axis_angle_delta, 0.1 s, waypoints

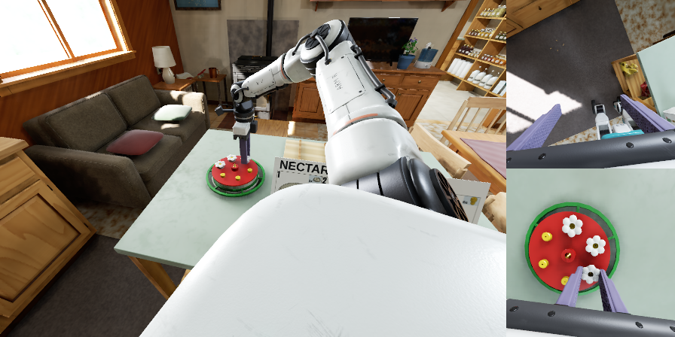R 427 -608 65, -1 0 -100, 27 -96 0, 35. L 464 177 409, 0 0 -100, 0 -100 0, 128. Base. Head -62 40. Camera 110 -75 526, 36 -68 -64, -88 -47 0

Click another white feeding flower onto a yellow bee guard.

right position: 0.0 0.0 -1.1; rotation: -0.48 -0.78 -0.39 0.9; gripper: 0.0
left position: 0.0 0.0 0.0
base: 0.0 0.0 0.0
head: 0.1 0.0
